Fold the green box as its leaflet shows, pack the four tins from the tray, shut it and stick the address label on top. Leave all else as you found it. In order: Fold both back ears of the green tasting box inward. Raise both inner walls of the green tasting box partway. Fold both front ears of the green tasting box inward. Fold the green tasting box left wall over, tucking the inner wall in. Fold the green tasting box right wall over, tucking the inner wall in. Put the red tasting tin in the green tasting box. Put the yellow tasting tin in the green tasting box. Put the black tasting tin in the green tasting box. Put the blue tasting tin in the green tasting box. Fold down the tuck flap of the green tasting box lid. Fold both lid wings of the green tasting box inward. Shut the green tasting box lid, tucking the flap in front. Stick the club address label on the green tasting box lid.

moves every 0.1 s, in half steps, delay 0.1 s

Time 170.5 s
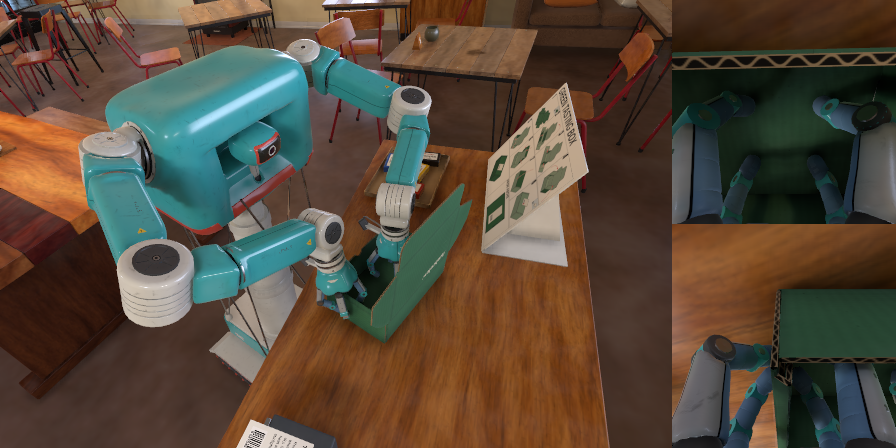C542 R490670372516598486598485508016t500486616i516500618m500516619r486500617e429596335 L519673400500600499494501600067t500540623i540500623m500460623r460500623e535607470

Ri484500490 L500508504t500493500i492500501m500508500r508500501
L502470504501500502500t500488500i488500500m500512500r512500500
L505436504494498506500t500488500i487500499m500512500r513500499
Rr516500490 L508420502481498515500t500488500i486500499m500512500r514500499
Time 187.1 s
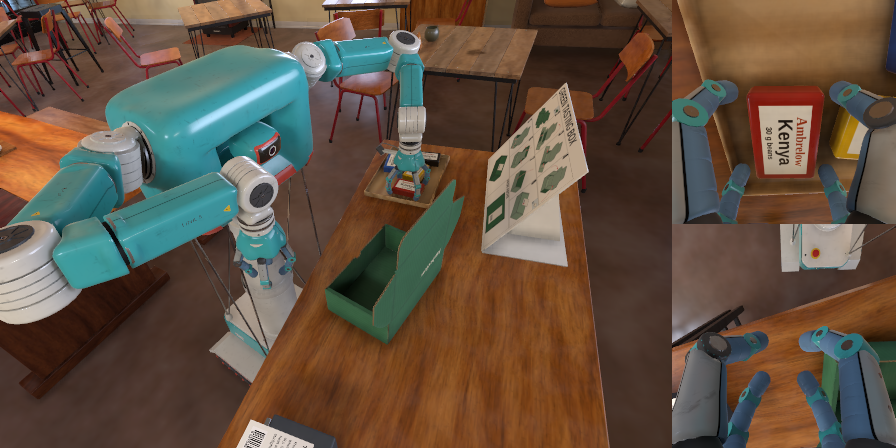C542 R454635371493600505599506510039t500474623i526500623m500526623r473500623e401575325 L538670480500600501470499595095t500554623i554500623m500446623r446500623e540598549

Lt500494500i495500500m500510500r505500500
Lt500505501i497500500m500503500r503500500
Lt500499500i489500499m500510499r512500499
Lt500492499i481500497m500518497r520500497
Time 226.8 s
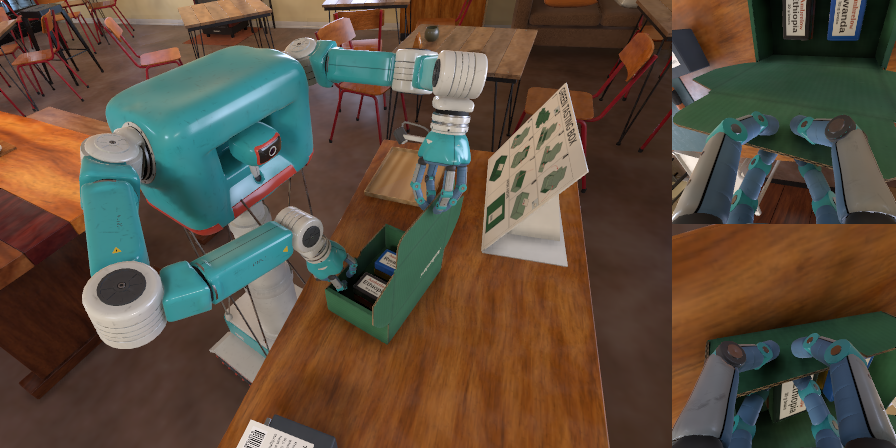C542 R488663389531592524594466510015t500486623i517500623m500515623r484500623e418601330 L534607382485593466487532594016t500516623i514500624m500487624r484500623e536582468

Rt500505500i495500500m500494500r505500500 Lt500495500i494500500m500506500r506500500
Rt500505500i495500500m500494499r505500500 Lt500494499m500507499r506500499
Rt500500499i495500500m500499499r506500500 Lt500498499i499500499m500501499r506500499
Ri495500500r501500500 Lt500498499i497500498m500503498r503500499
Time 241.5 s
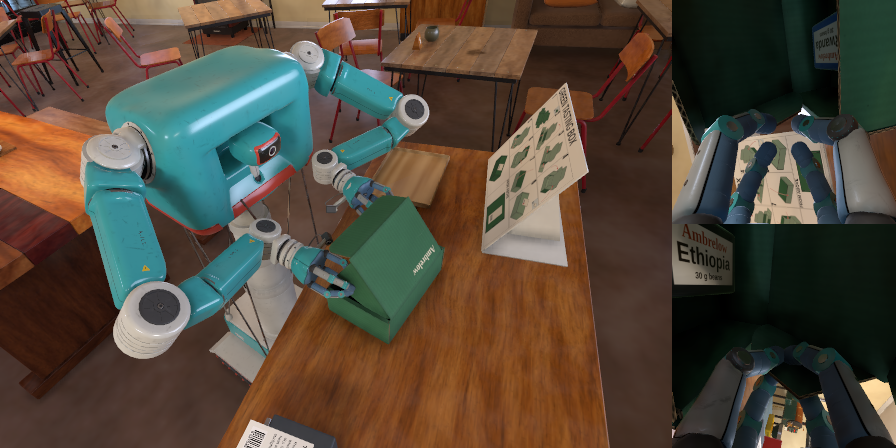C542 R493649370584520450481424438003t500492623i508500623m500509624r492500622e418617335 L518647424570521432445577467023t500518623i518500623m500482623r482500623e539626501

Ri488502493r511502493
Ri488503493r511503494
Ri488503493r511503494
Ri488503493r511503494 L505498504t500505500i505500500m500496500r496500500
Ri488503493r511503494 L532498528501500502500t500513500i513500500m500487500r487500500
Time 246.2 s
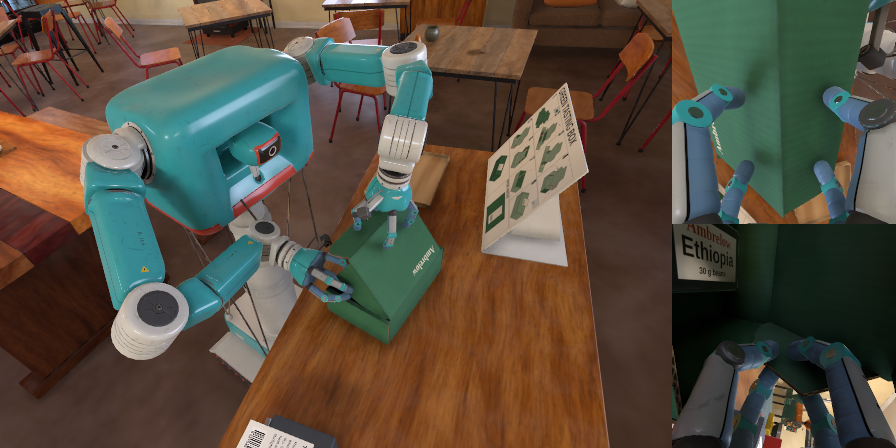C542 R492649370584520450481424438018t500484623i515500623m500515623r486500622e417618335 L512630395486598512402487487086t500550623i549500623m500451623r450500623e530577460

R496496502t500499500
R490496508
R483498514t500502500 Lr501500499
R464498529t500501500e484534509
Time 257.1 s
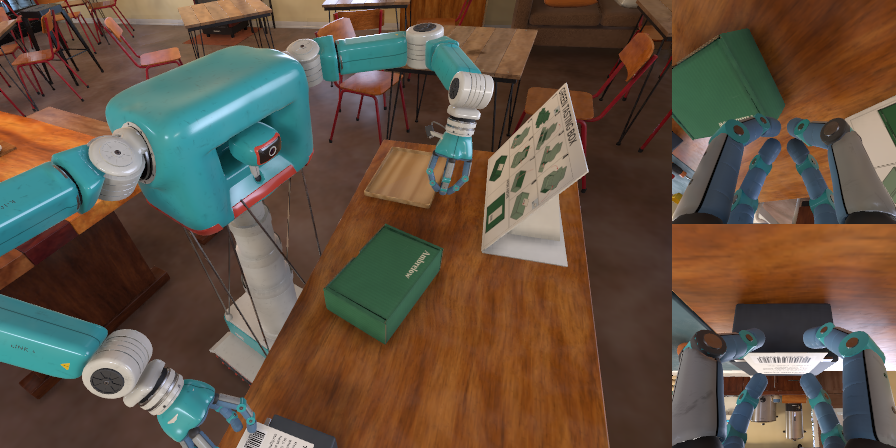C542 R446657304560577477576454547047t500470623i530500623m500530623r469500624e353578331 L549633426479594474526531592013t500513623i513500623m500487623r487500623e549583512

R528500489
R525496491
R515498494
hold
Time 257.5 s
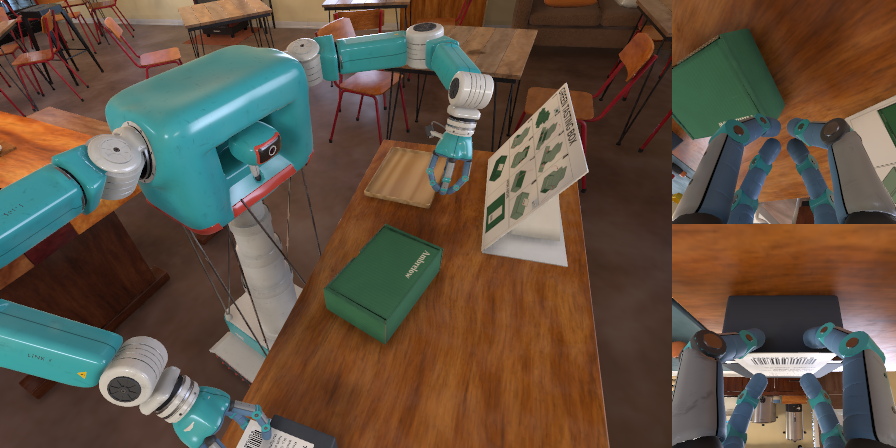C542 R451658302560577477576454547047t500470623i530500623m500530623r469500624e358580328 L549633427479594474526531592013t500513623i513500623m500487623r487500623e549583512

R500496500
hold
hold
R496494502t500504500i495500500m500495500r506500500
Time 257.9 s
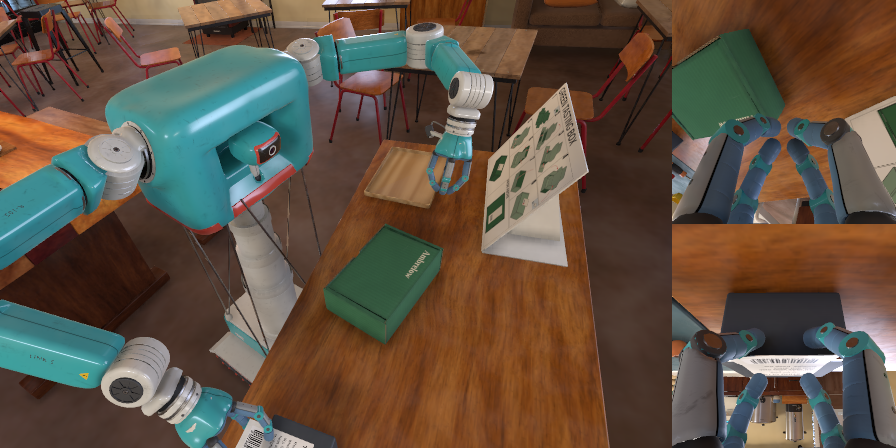C542 R452658302560577477576454547047t500470623i530500623m500530623r469500624e359581328 L549633427479594474526531592013t500513623i513500623m500487623r487500623e549583512

R495492503
R493490504t500504500m500495500r506500500
R495490503t500504500i495500500m500495500r506500499
R496492502t500504500i495500500m500495500r506500499
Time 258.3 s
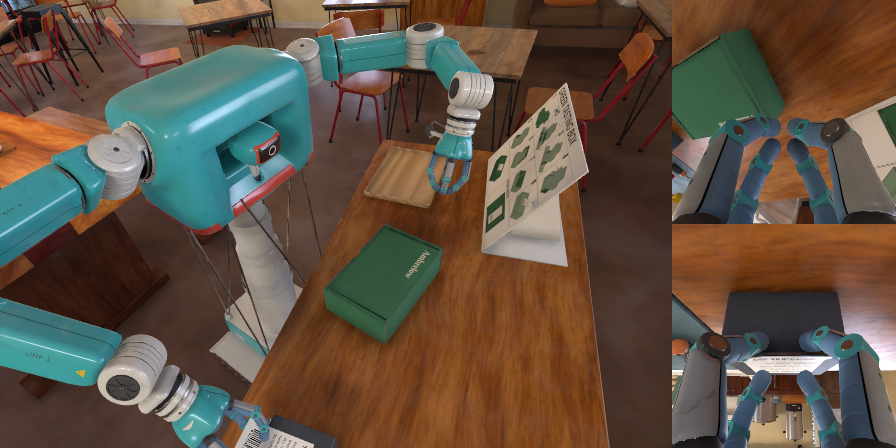C542 R451657302560577477576455547037t500474623i526500623m500525623r475500624e358580328 L549633427479594474526531592013t500513623i513500623m500487623r487500623e549583512

R496492502t500504500i495500500m500495500r506500500
R495490503t500504500i495500500m500495500r505500500
R496490502t500504500i495500500m500495500r505500500
R498492501t500504500i495500500m500494500r505500500
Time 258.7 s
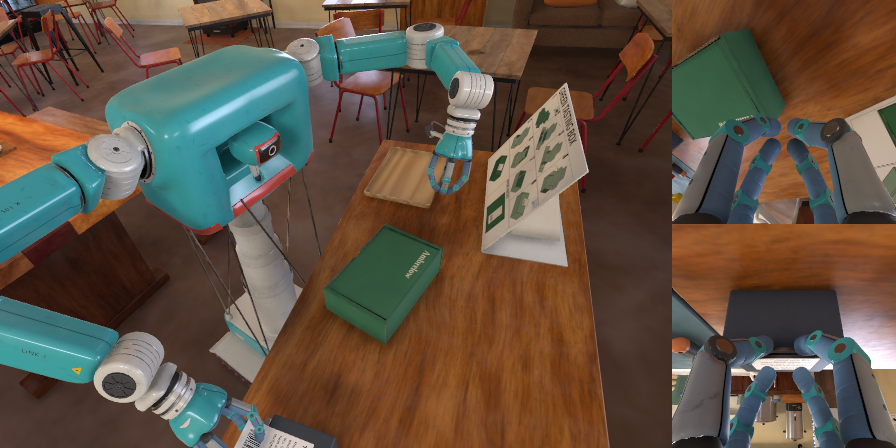C542 R450655302560577477576454547027t500479623i520500623m500520623r482500623e357579329 L549633427479594474526531592013t500513623i513500623m500487623r487500623e549583512

R498492501t500504500i495500500m500494500r505500500
R498492501t500504500i495500500m500494500r505500500
R498492501t500505500i495500500m500494500r506500500
R498492501t500505500i495500500m500494500r506500500
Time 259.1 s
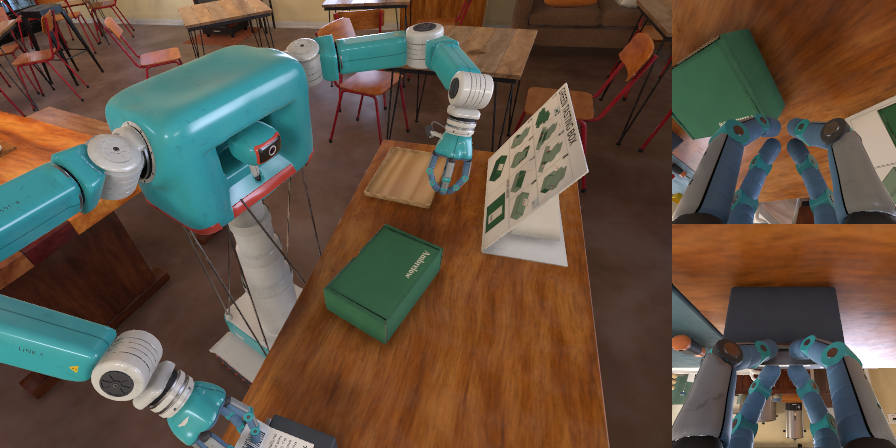C542 R450654302560577477576455547015t500484623i515500623m500513624r487500623e357578329 L549633427479594474526531592013t500513623i513500623m500487623r487500623e549583512

R500492500t500505500i494500499m500494499r506500499
R500492500t500505500i494500499m500493499r506500499
R500492500t500505500i495500500m500494500r506500500
Rt500505500i495500500m500496500r504500500
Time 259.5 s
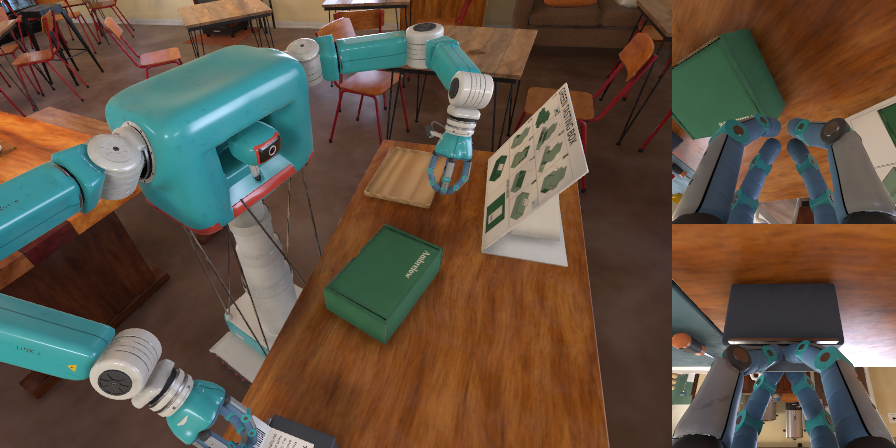C542 R450653302560577477576454547004t500490623i510500624m500508624r492500624e357578329 L549633427479594474526531592013t500513623i513500623m500487623r487500623e549583512

Rt500506500i499500500m500499499r501500499
Rt500505498i497500498m500494497r505500497
Rt500506496i490500495m500487494r512500494
R497488504t500510493i485500491m500481489r518500490
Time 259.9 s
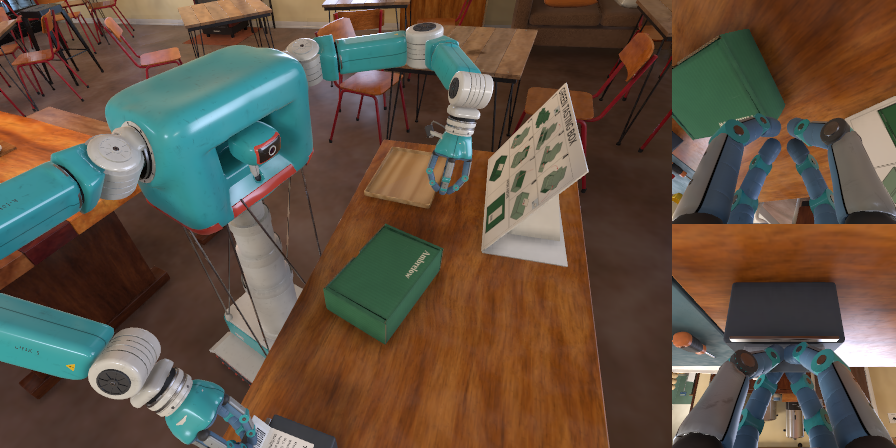C542 R450653302560577477576454547003t500492625i508500624m500508625r492500625e356578329 L549633427479594474526531592013t500513623i513500623m500487623r487500623e549583512

R493474504t500513492i481500489m500478487r521500487
R488454507t500511493i484500491m500482489r518500489
R485436506t500509494i486500492m500484490r516500491
R490416503t500508495i488500493m500484491r515500491
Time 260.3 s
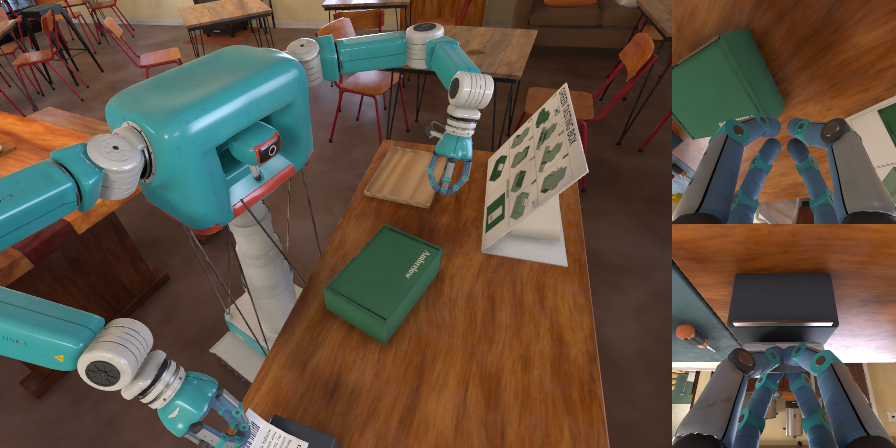C542 R449646303560577477576454547000t500493623i507500623m500506625r494500624e354575331 L549633427479594474526531592013t500513623i513500623m500487623r487500623e549583512

R495410503
R499438503
hold
hold
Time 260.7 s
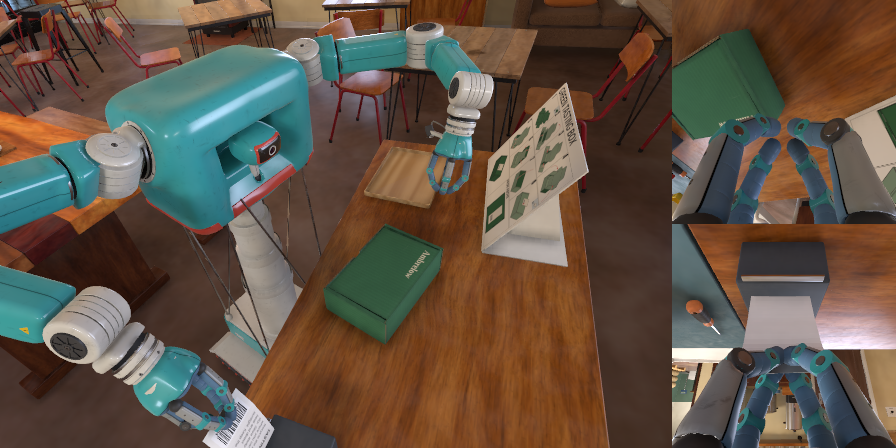C542 R448632304560577477576455547000t500493623i507500623m500506625r494500624e350569334 L549633427479594474526531592013t500513623i513500623m500487623r487500623e549583512

hold
R518486536499502498500
R538476573497506495500
R549484585496508493500
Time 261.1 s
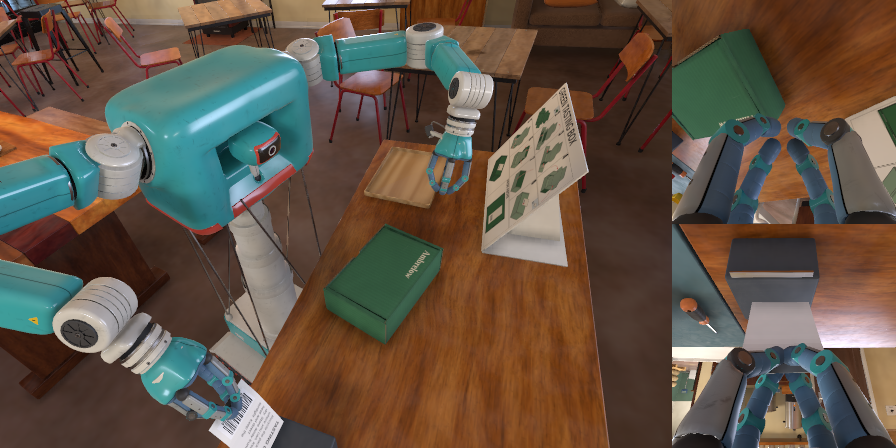C542 R451630309560576476576454546000t500493623i507500623m500506625r494500624e350569334 L549633427479594474526531592013t500513623i513500623m500487623r487500623e549583512

R554498582496508493500
R563504577498506492500
R569504571498506492500e582536466
R573504567496508493500
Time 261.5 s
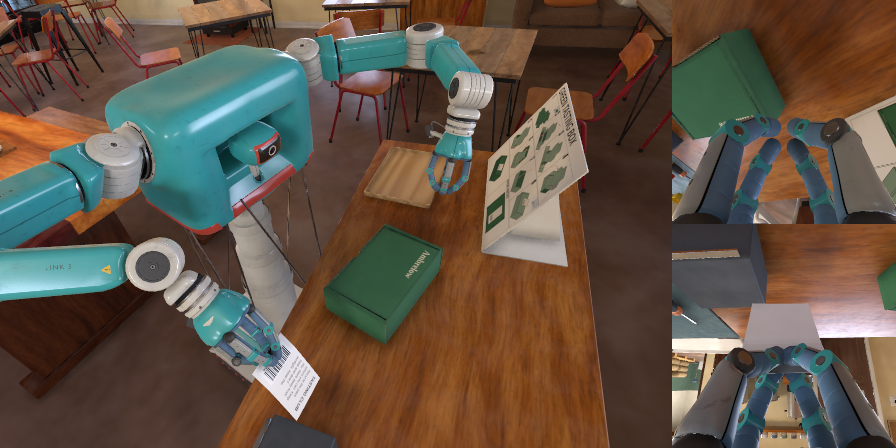C542 R464630326563572471576451543000t500493623i507500623m500506625r494500624e359574329 L549633427479594474526531592013t500513623i513500623m500487623r487500623e549583512

R575502566496508493500
R570504569499506494500
R564504574497506495500
R557502583496506493500
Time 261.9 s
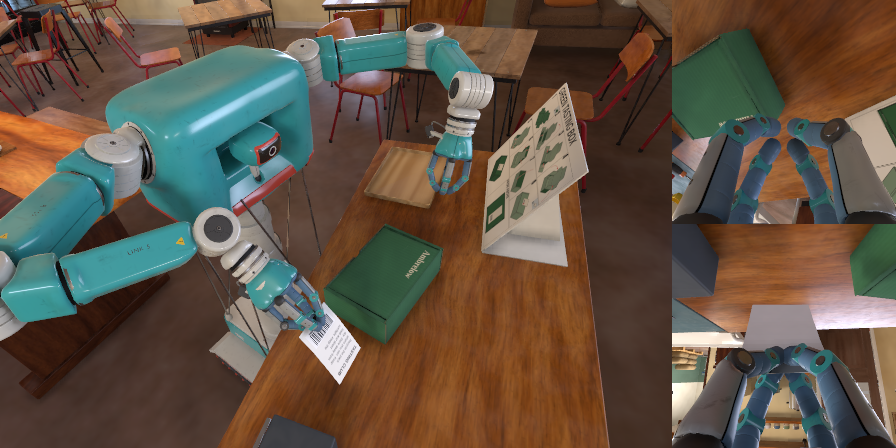C542 R480631341565568466575448540000t500493623i507500623m500506625r494500624e381583323 L549633427479594474526531592013t500513623i513500623m500487623r487500623e549583512

R550504587496506493500e614536512
R540504590496506493500
R534504595497506495500 L496498497498502501500
R532504594497508495500 L483508473493512508500
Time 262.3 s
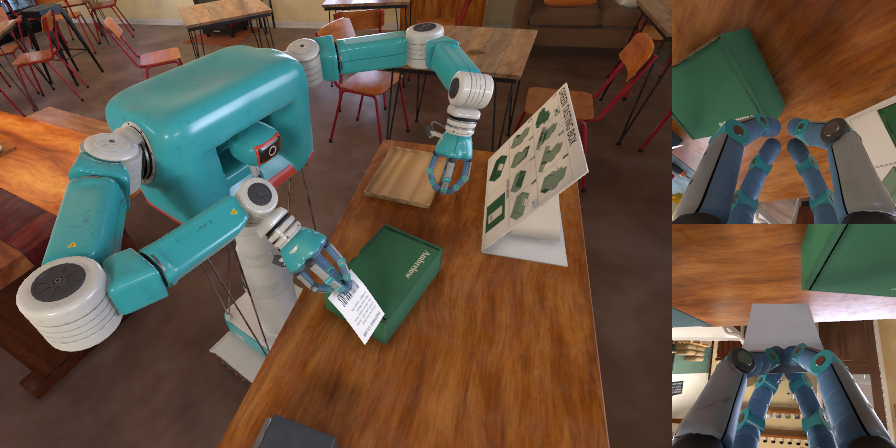C542 R491632360567564461575445538000t500493623i507500623m500506625r494500624e406592325 L549633426479594474526531591013t500513623i513500623m500487623r487500623e549583512

R533504594496508493500 L470518446489520517500
R542504589496506493500e606526563 L464526435488524520500
R550504587496506493500e600516570 L463524433488526520500
R554504585496506493500 L463522433487526521500
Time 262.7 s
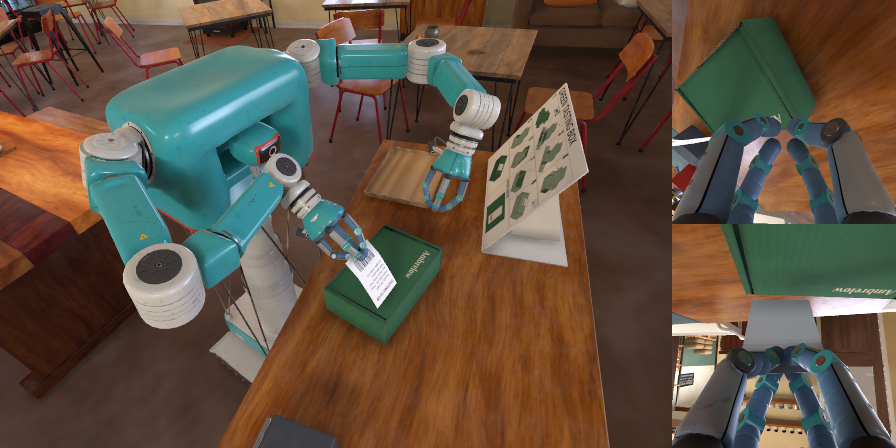C542 R500634380567559456574443536000t500493623i507500623m500506625r494500624e430599337 L543637415463588471535542584013t500513623i513500623m500487623r487500623e549589503

R550504578497506495500 L464522440488524520500
R530502550500504496500 L477514462493514513500
Rt500507496i487500492
hold
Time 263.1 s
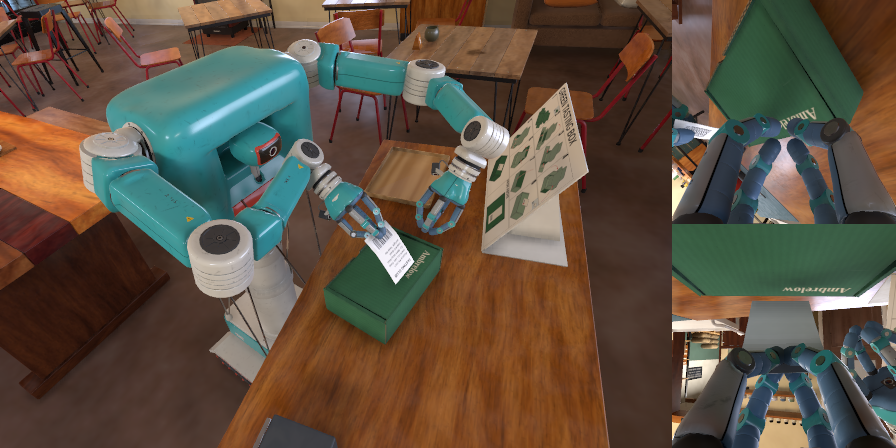C542 R509635393568556453573440533000t500493623i507500623m500506625r494500624e446602351 L537641404449581472540552576013t500513623i513500623m500487623r487500623e546597489

L499496503499500498500
R498502501 L499498503
R492524507
R484546513
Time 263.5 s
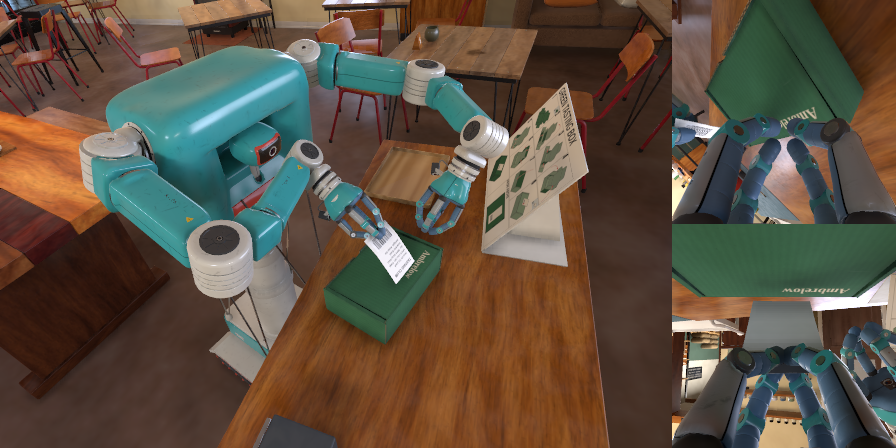C542 R508636393568556453573440533000t500493623i507500623m500506625r494500624e446603351 L537641404449581471541552575013t500513623i513500623m500487623r487500623e546597489

R479556516
R477554517e498532513 L496500497
R483546514e499524510 L481512478
R490536508 L463524459e486506462
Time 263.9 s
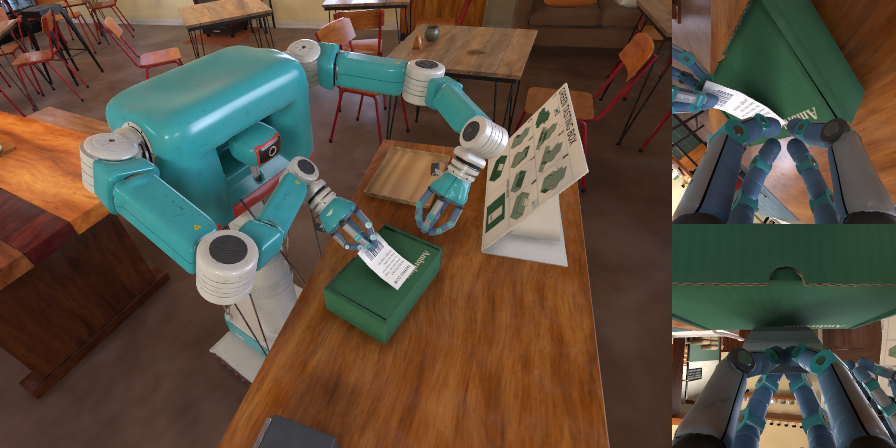C542 R504648396568556453573440534000t500493623i507500623m500506625r494500624e445610353 L537642403450581471540552575013t500513623i513500623m500487623r487500623e546597489

R495524503 L455522447
R498514501 L455514452
R498506501 L471506473
hold
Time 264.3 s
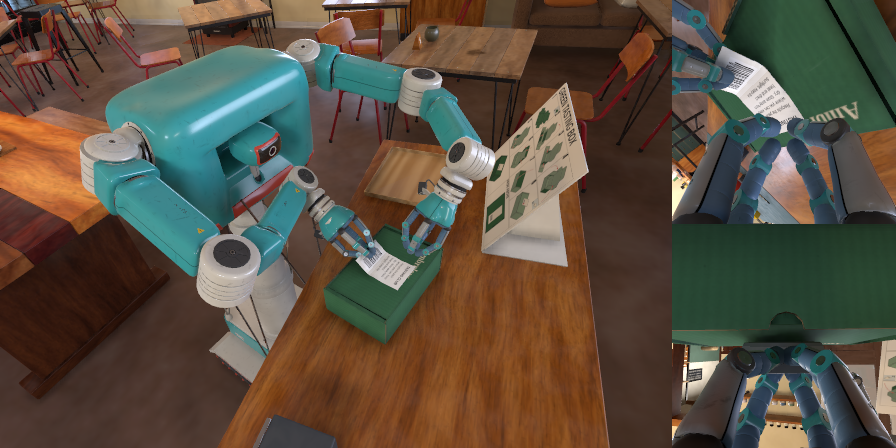C542 R504653397568556453573440533000t500493623i507500623m500506625r494500624e444613354 L528646393449581472541552575013t500513623i513500623m500487623r487500623e542599480

hold
hold
L474510473
L451522449
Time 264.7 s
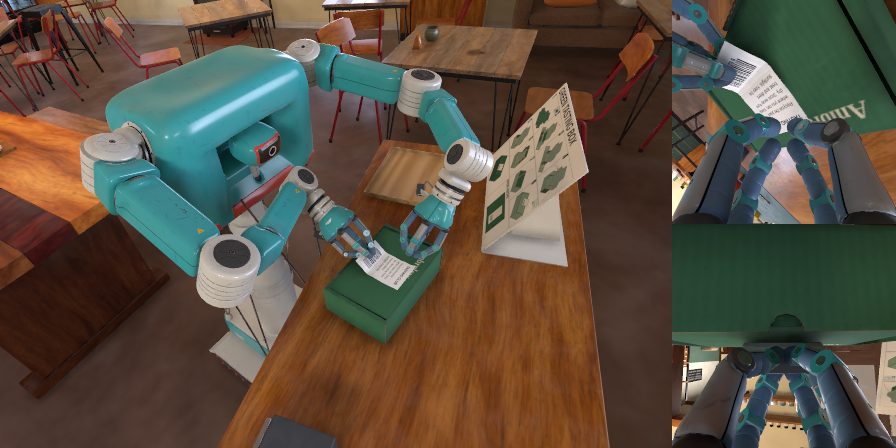C542 R503653397568556453573440533000t500493623i507500623m500506625r494500624e444613354 L527647392450581471540552575013t500513623i513500623m500487623r487500623e542599479

L454528454
L473526476
L488524491
L495520498
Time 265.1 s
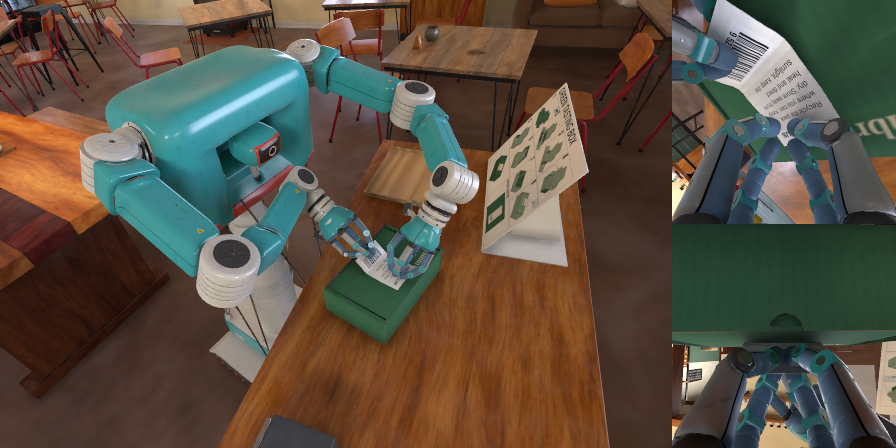C542 R503653397568556453573440533000t500493623i507500623m500506625r494500624e444613354 L519653384449581471540552575012t500512623i513500623m500487623r487500623e536603471

L498520501t500503501
L497524504
L497522504t500507504r496500502
Lt500509505r494500503
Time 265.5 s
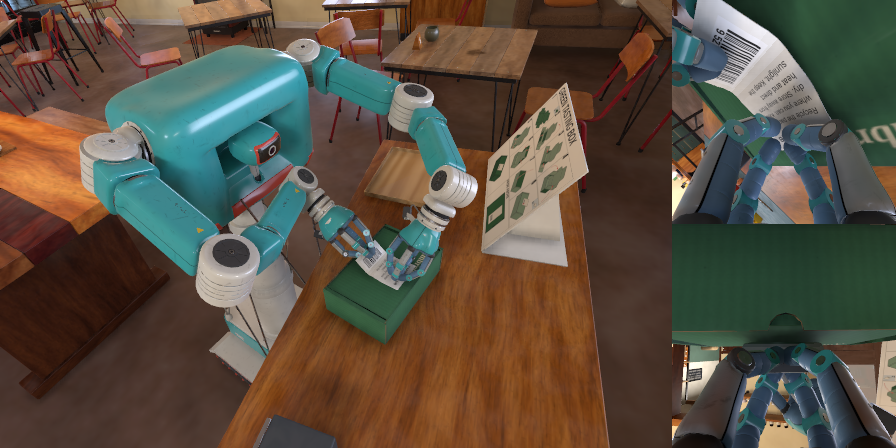C542 R503653397568556453573440534000t500493623i507500623m500506625r494500624e444613354 L519655383449581470540553575007t500507619i513500623m500487623r491500621e536605470

Lt500511506r493500504
Lt500512506r492500504
Rt500505498i490500495m500488493r512500494 Lt500513507r491500505
R500496500t500502499i497500498m500496498r504500498 Lt500515507r490500505
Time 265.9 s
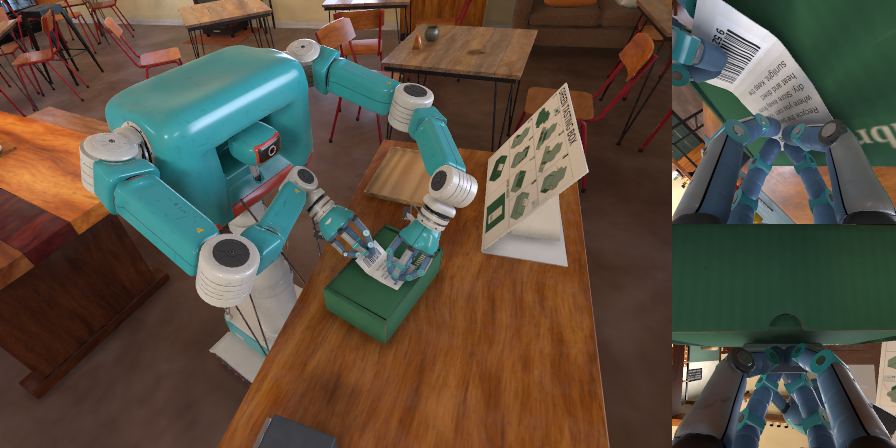C542 R503653397568556453573440534000t500493623i507500623m500506625r494500624e444613354 L519655383449581470540553575007t500507620i513500623m500487623r491500621e536605470

R502494499t500499500i501500500m500501500r499500500 Lt500516508r489500505
Rt500498500i502500500m500502500r498500500 Lt500518508r488500505
R502496499t500496500i504500500m500503500r497500500 Lt500519508r487500506
R504494498t500495500i505500500m500504499r496500499 Lt500520508r486500506
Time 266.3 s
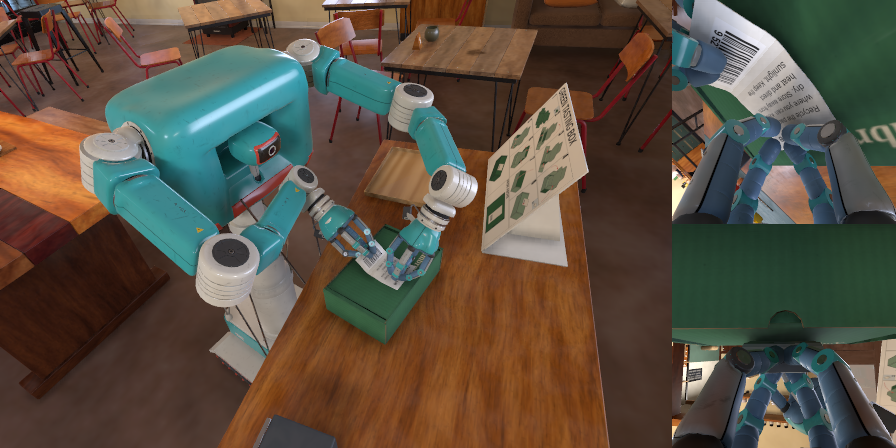C542 R503653397568556453573440534003t500492623i508500623m500509625r491500625e444613354 L519654383450581470540553575007t500507620i513500623m500487623r491500621e536605470

Rt500491501i509500501m500507499r493500499 Lt500522508r485500506
Rt500490501i510500501m500506499r495500499 Lt500523508r484500506
Rt500489502i511500502m500504499 Lt500524509
Rt500488503i511500503 Lt500525509r483500507
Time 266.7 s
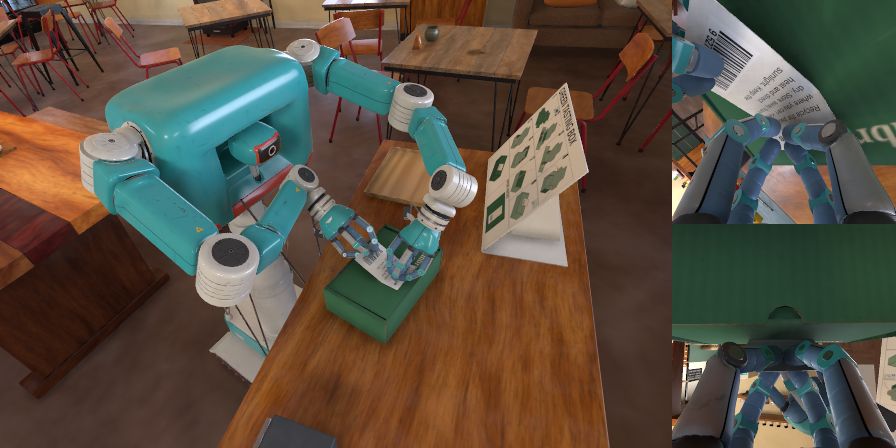C542 R504652396568556453573440534011t500489620i510500621m500514624r486500623e444613354 L519654383449581470540553575008t500508620i513500623m500487623r490500621e536605470

Rt500488504i512500504 Lt500526509r482500507
Rt500492503i508500503m500499499r501500499
R501498502500500500500t500505499i497500499m500492497r508500497 Lt500526508r482500506
Rt500513495i489500495m500486493r513500493 Lt500527508r481500506
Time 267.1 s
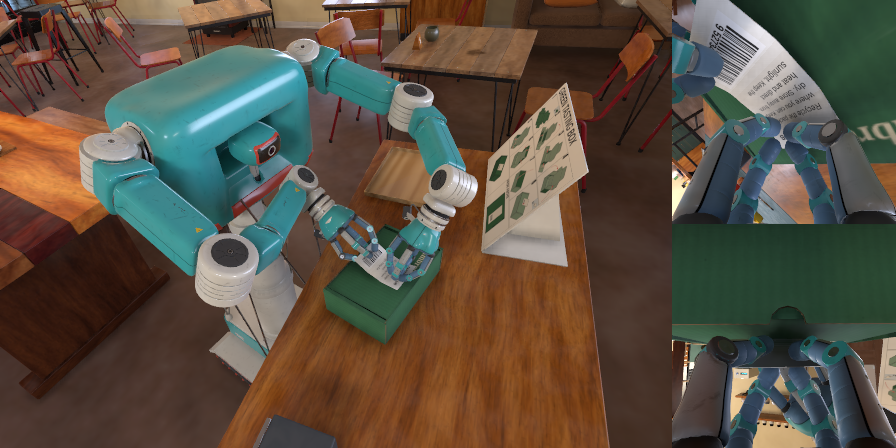C542 R504652396568556453573440534022t500479624i515500622m500514623r486500623e444613354 L519654383450581470540553575009t500509621i513500623m500487623r489500622e536604470

Rt500514494i485500493m500484492r515500492
Rm500489494 Lt500527508r481500506
Rt500496504i505500503m500508504r492500504 Lt500528508r481500506
Rt500493505i507500504 Lr481500506
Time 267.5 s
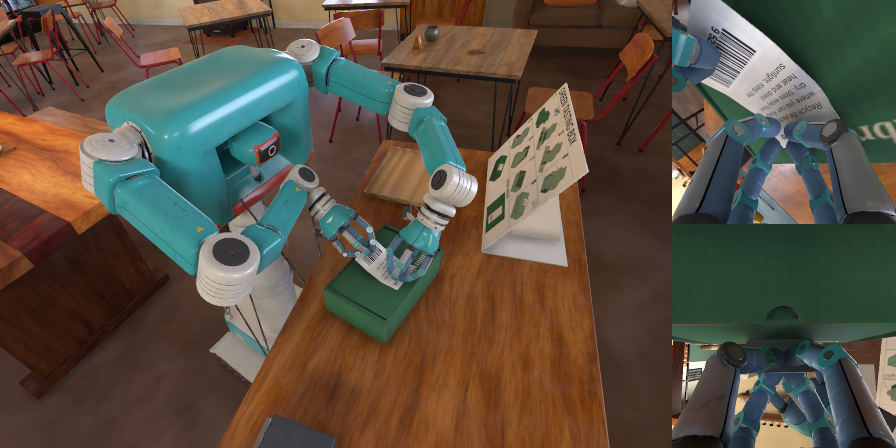C542 R504652397568556453573440534002t500491619i509500621m500507620r493500620e445613354 L519654383449581470540553575009t500510621i513500623m500487623r488500623e536604470

Rt500492504i508500503m500507503 Lt500528508r481500506
Rt500497501i507500503 Lr481500506
Rt500500499i506500502 Lt500528508r481500506
Rt500502499i506500502r499500500
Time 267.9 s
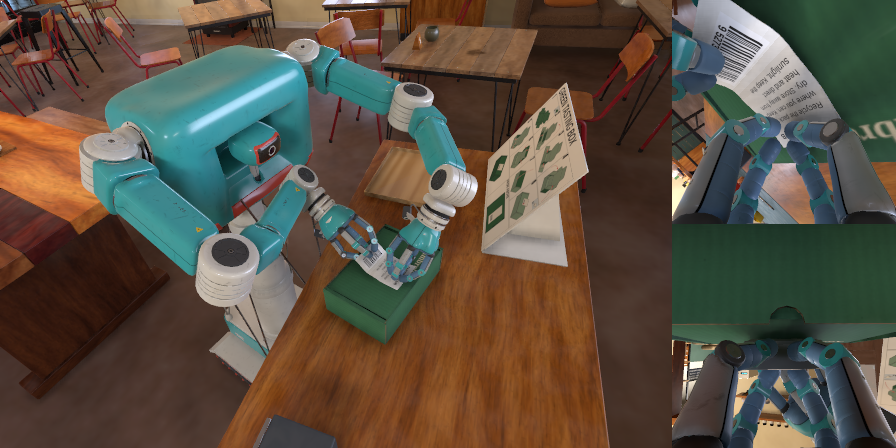C542 R504652396568556452573440534017t500484624i513500623m500514623r486500623e444613354 L519654383450581470540553575010t500510621i513500623m500487623r487500623e536604470

Lt500529508r480500506
hold
Ri505500501
hold
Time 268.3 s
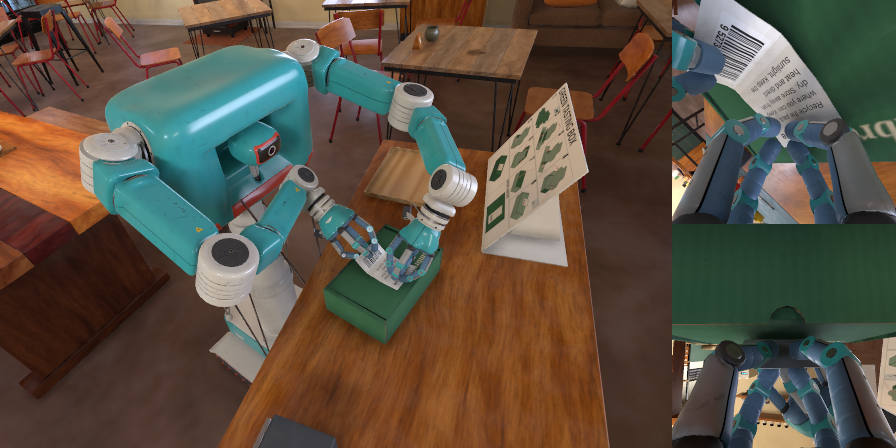C542 R504652396568556452573440534016t500485623i515500623m500514623r485500623e444613354 L519654383450581470540553574010t500510621i513500623m500487623r487500623e536604470

Ri504500501
Ri498500500
Ri496500499 Lt500529508
hold
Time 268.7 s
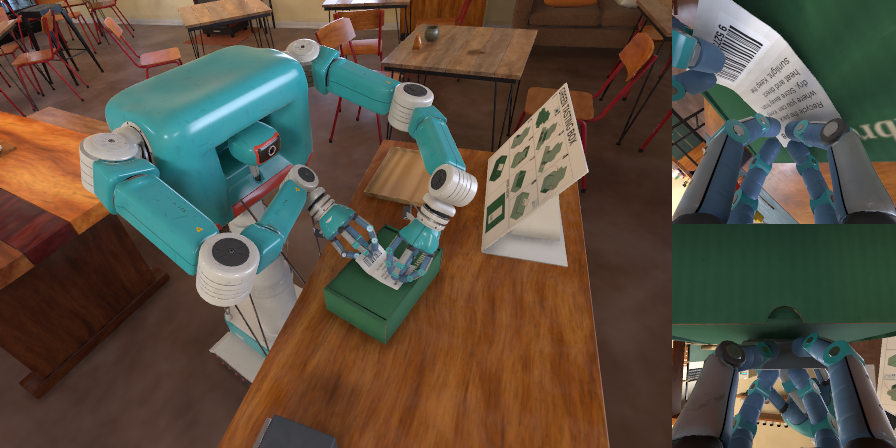C542 R504652397568556453573440534015t500485623i517500624m500514623r485500623e445613354 L519654383450581470540553574010t500511621i513500623m500487623r487500623e536604470

hold
Lt500530508r480500506
hold
Lt500530507
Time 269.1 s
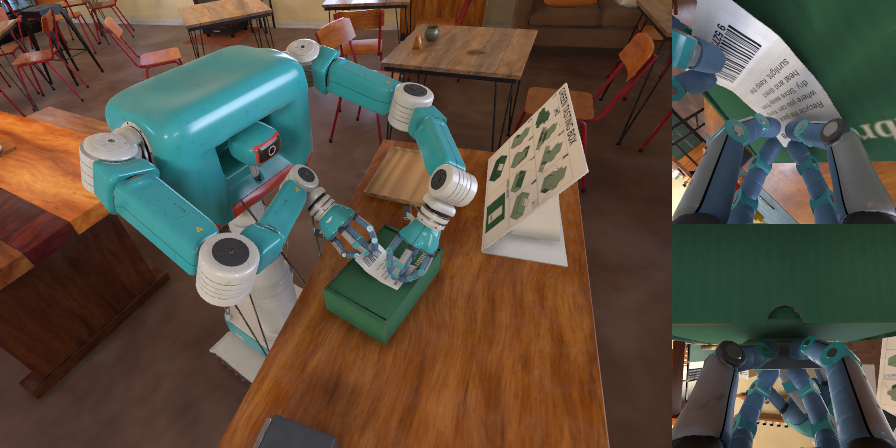C542 R504652396568556453573440534015t500485623i515500623m500514623r485500623e445613354 L519654383450581470540553574011t500511622i513500623m500487623r487500623e536604470

R498498501
R496496502
R492494507
R489494509 Lr481500505
